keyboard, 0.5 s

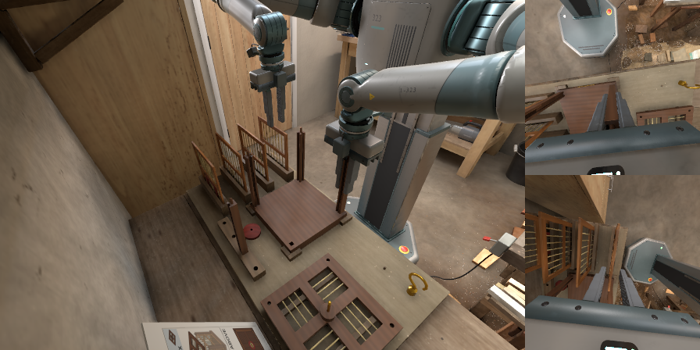R 7 390 721, 0 100 0, 84 0 54, 32. L 175 468 477, 0 100 0, 54 1 -84, 18. Base. Camera 623, -6 65 76, 100 9 0

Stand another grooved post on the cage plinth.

L> f3 k1 x18
